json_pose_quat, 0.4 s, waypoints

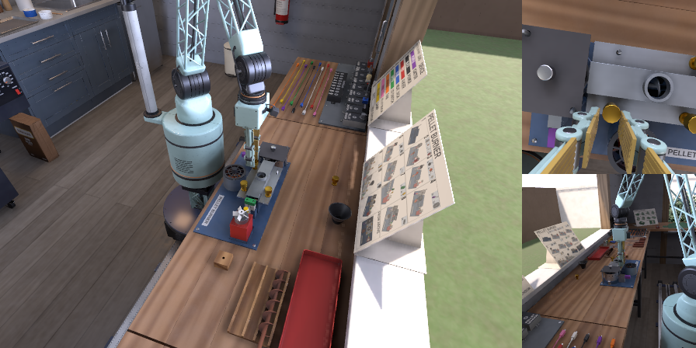R -307 -413 112, -1 -1 -100, -100 0 1, 29. Base. Camera -1150 -692 823, 72 21 -66, 30 -95 3
{"arm": {"position": [-0.307, -0.413, 0.112], "rotation": [0.006, 0.707, -0.707, 0.002], "gripper": 0.029}, "base": [0.000, 0.000, 0.000]}

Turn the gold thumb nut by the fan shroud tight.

{"arm": {"position": [-0.310, -0.441, 0.112], "rotation": [0.001, 0.706, -0.708, 0.001]}, "base": [0.000, 0.000, 0.001]}
